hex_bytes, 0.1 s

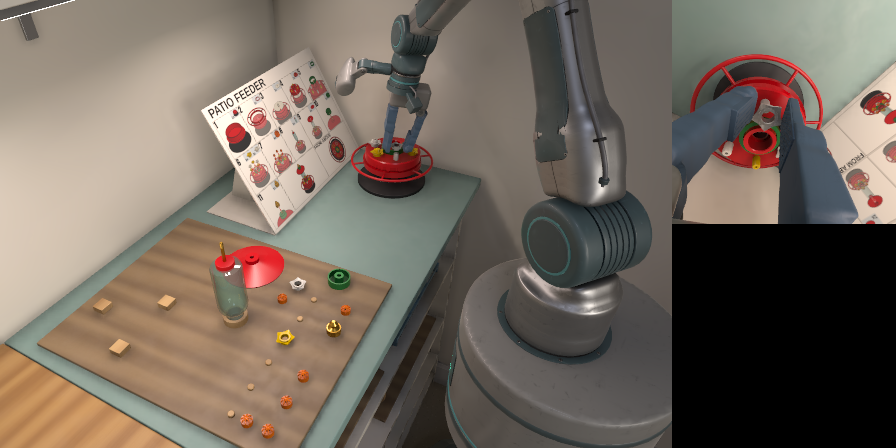R 117 566 1031, -14 99 -1, -99 -14 3, 29. Base. Camera 694, -1 61 79, 100 1 0

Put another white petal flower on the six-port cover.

7F97F7804800800800B45800800800
